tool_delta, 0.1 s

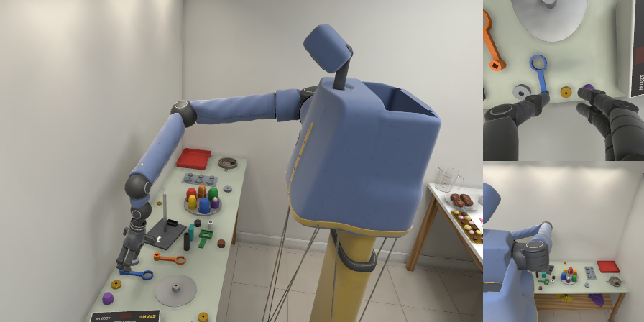R -366 1061 1114, -21 98 0, -24 -5 -97, 49, tips 0 -36 177, 15 35 178, -15 35 178. Base. Camera 1979, 4 46 89, 100 -8 0

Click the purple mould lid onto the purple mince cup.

R478545516499500492499t500501500i500499500m500500500 B500500500
